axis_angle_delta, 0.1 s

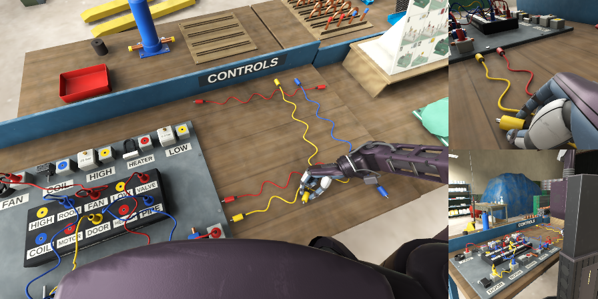R 282 -248 13, -61 34 -72, 49 87 0, 5, tips 13 26 105, 13 52 106, 6 36 62, -8 34 56, -18 33 50. Base. Head 0 62. Camera 115 -3 609, 47 0 -88, 0 -100 0

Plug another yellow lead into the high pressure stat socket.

position: 0.0 0.0 0.0; gripper: 0.0; thumb: 0.0 0.6 -0.2; index: 0.1 -0.6 -0.2; middle: 0.0 0.0 -0.2; ring: 0.0 0.0 -0.1; little: 0.0 0.0 0.0
base: 0.0 0.0 0.0
head: 0.1 -0.1
